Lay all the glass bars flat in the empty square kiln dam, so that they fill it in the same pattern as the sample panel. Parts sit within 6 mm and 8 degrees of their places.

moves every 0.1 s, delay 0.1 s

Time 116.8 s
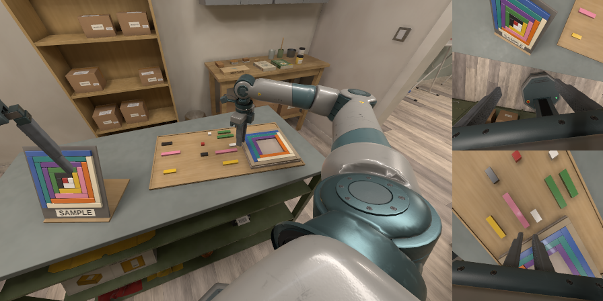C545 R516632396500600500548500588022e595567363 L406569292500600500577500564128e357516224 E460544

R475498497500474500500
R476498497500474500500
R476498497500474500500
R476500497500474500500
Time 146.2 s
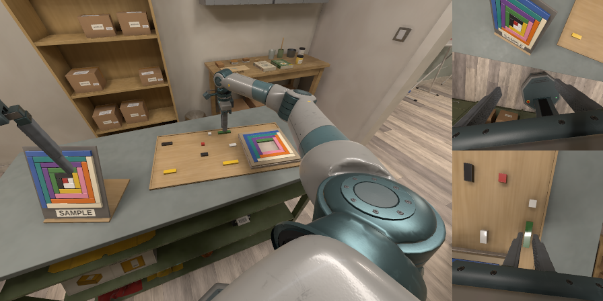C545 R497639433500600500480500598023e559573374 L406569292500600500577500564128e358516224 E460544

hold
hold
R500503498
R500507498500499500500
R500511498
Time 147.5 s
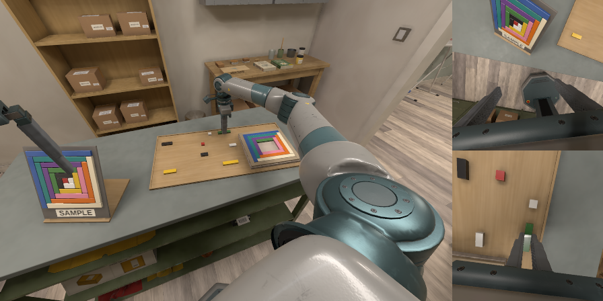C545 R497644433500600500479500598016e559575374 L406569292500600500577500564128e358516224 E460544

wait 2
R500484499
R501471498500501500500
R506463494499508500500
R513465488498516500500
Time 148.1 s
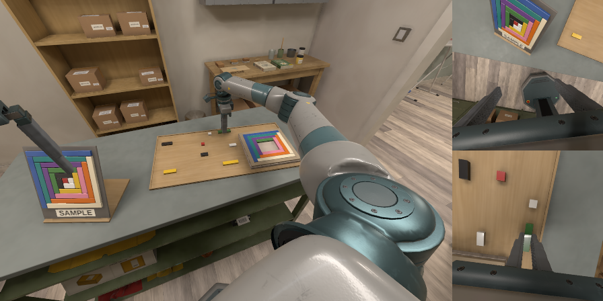C545 R497641433500600500479500598016e560573374 L406569292500600500577500564128e358516224 E460544

R521476482498523500500
R527486478498527499500
R530494476498528499500
R532497475498528499500
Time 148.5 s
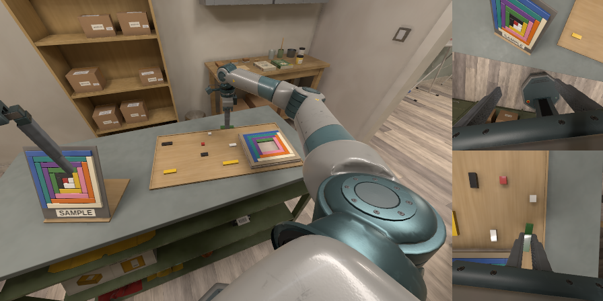C545 R502633429500600499499501600016e566570373 L406569292500600500577500564128e358516224 E460544

R532498474498528499500
R532498474497528499500
R532498474497528499500
R532499474497528498500
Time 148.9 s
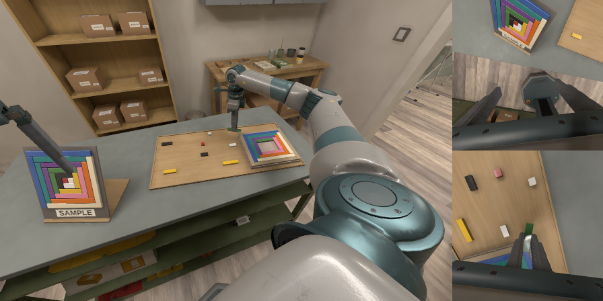C545 R511632422501600497528502596016e578570370 L406569292500600500577500564128e357516224 E460544

R532499474498528498500
R532499474498528498500
R532498475498528498500
R532498475498528498500
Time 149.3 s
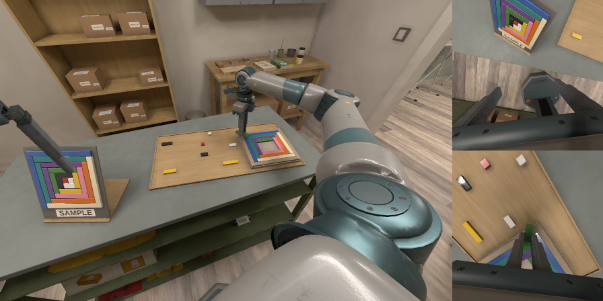C545 R522633414501600495558504581016e591569365 L406569292500600500577500564128e357516224 E460544

R532498475498528497500
R532499474498528497500
R532498474498528497500
R532499474498528497500
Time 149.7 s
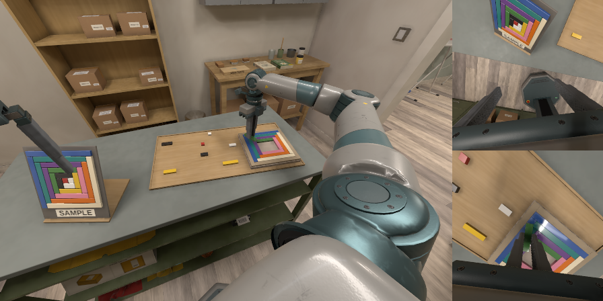C545 R531632408502600493577503564016e598567361 L406569292500600500577500564128e357516224 E460544

R530498476498528497500
R526499479498528497500
R519503484500525498500
R511507490501521498500
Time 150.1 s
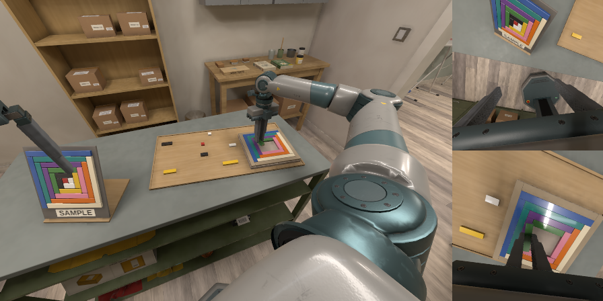C545 R540633401502600490592502538016e607564356 L406569292500600500577500564128e357516224 E460544

R506508494
R502505497501507499500
hold
hold
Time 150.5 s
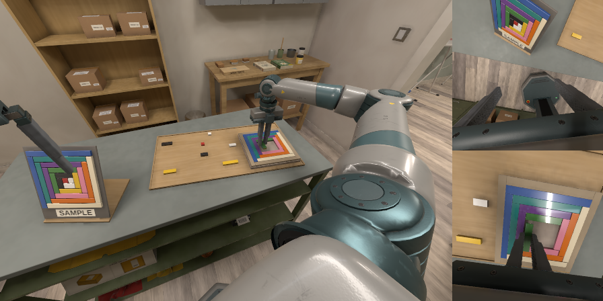C545 R543635398502600491598500521016e610563354 L406569292500600500577500564128e357516224 E460544

hold
hold
R499501499
R498504499501501501500
R498506499
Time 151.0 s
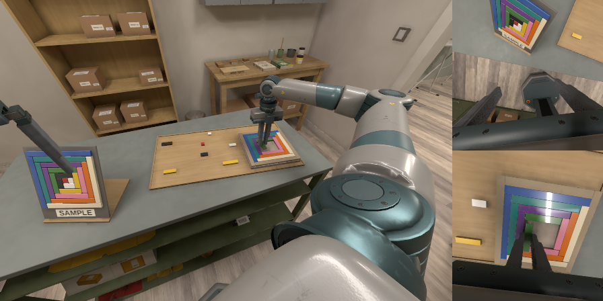C545 R543636398502600491598500520016e610563354 L406569292500600500577500564128e357516224 E460544

R499506500502501501500
R499504501
R499503501502500500500
R499502500503500500500
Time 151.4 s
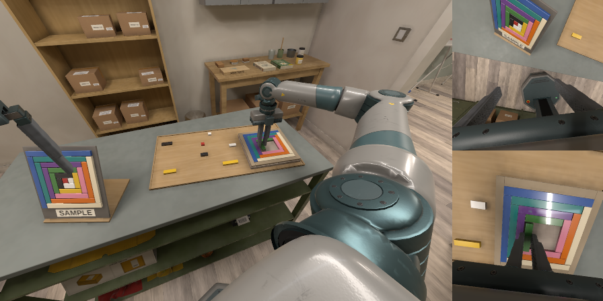C545 R543637399501600493598500519016e610564353 L406569292500600500577500564128e357516224 E460544

R498503499504500501500
R498503498506500501500
R497503498506500501500
R498502498505500501500
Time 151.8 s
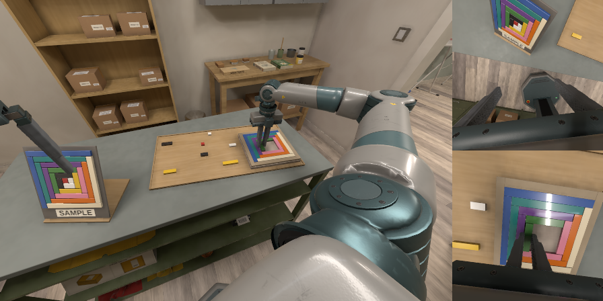C545 R542639399501600498598500519016e612563352 L406569292500600500577500564128e357516224 E460544

hold
hold
hold
hold
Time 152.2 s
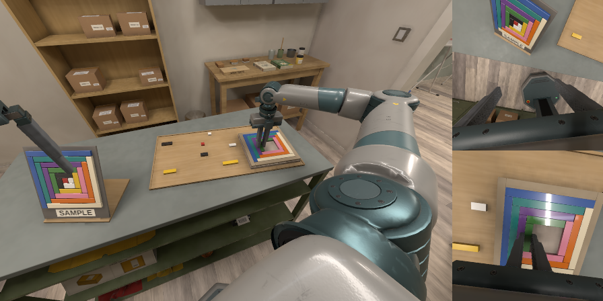C545 R542639399500600500598500519016e612563352 L406569292500600500577500564128e357516224 E460544

R500499499500500500510
R500498499500500500507
hold
hold
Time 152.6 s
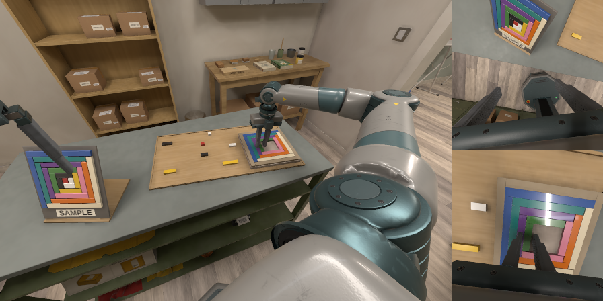C545 R542639399500600500598500519023e612563352 L406569292500600500577500564128e357516224 E460544

hold
hold
R497487497500494500500
R495477495500487500500
R489475492500481500500
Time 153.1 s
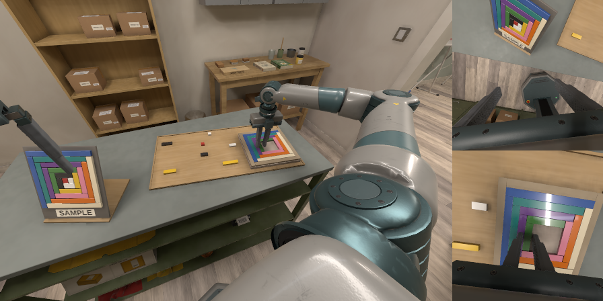C545 R542638399500600500598500522023e612563352 L406569292500600500577500564128e357516224 E460544

R484481490501477500500
R480490487500475500500
R478495486500474500500
R476497485500474500500e486503511
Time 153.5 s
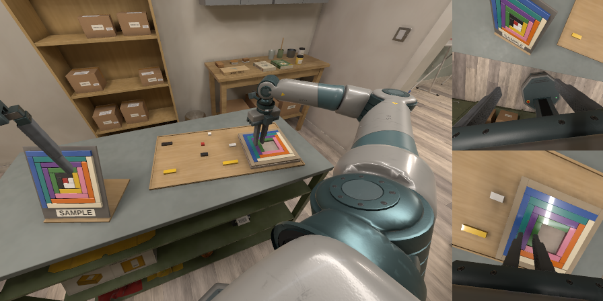C545 R537633396500600500590500544023e611562353 L406569292500600500577500564128e357516224 E460544

R476498484500475500500
R475498484500475500500
R475499483500474500500
R476499484500474500500
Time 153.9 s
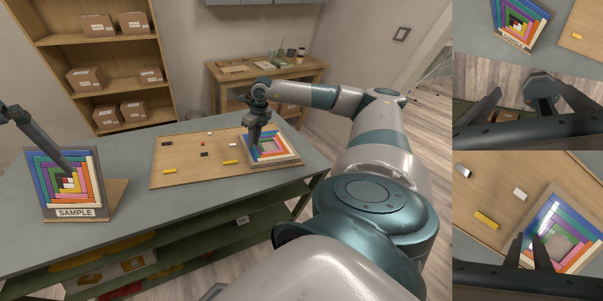C545 R530632392500600500575500566023e608563356 L406569292500600500577500564128e357516224 E460544

R476499484500474500500
R476499484500474500500
R475499484500474500500
R475499484500474500500
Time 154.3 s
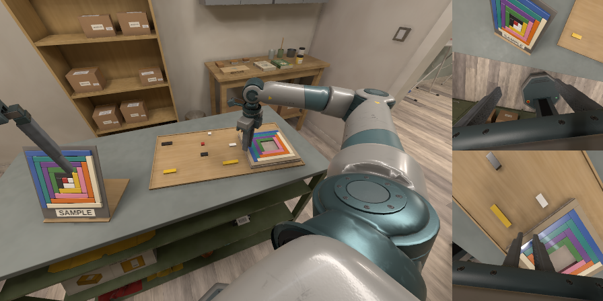C545 R521632387500600500551500586023e602565359 L406569292500600500577500564128e357516224 E460544

R475499484500475500500
R476498484500475500500
R476498484500474500500
R476498484500474500500
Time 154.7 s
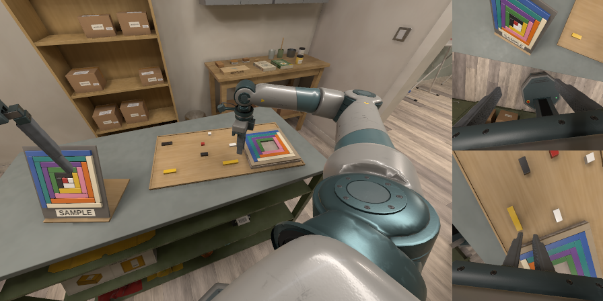C545 R514632382500600500526500596023e597568362 L406569292500600500577500564128e357516224 E460544

R476500484500474500500
R477506485500474500500
R480513486500475500500
R485518490500477500500
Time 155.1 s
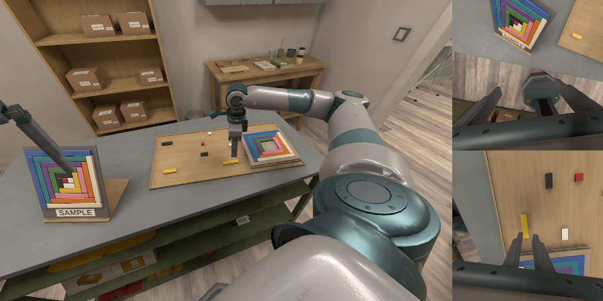C545 R507634378500600500499500600023e591570365 L406569292500600500577500564128e358516224 E460544

R491520493500481500500
R496515496
R498508497500493500500
R499502498
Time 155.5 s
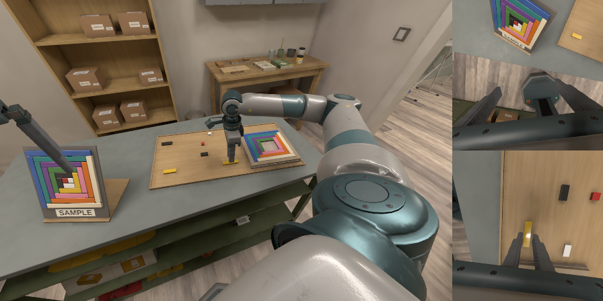C545 R505639377500600500483500599023e589572365 L406569292500600500577500564128e358516224 E460544

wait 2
R500499499
R500500499
R500504499500499500500
R500508499
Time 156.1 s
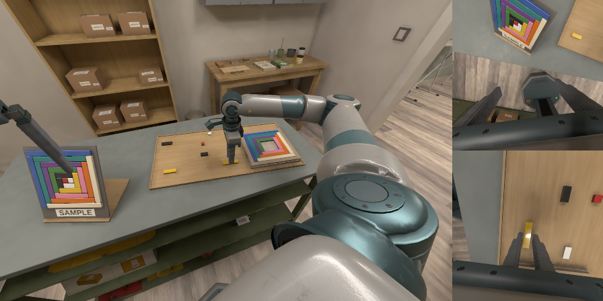C545 R505639377500600500482500598023e589573366 L406569292500600500577500564128e358516224 E460544

R500511498500498500500
R500512499
R500509498
hold
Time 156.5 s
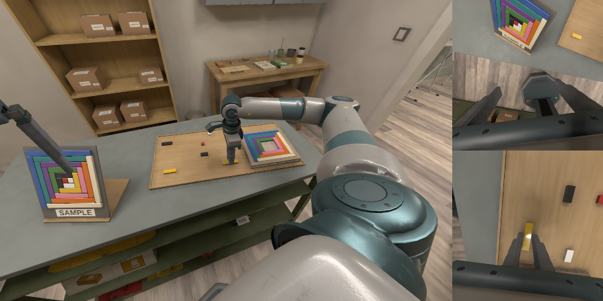C545 R505643377500600500480500598023e589574365 L406569292500600500577500564128e358516224 E460544

hold
R500499499500500501477
hold
hold
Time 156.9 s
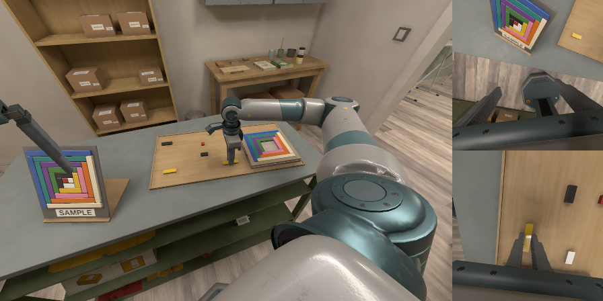C545 R505644377500600500480500598016e589574365 L406569292500600500577500564128e358516224 E460544

hold
hold
hold
R500484498
R503471499501500499500
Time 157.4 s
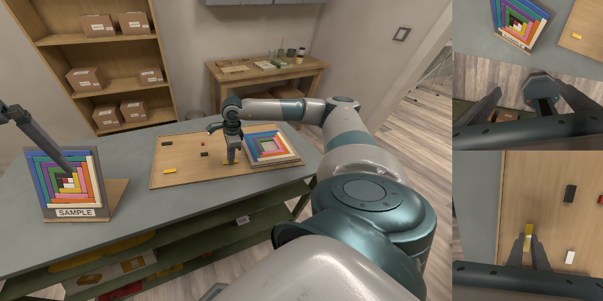C545 R505644377500600500480500598016e590574365 L406569292500600500577500564128e358516224 E460544

R515463504501500498500
R530466510501500497500
R548476516501500496500
R561486521501500496500
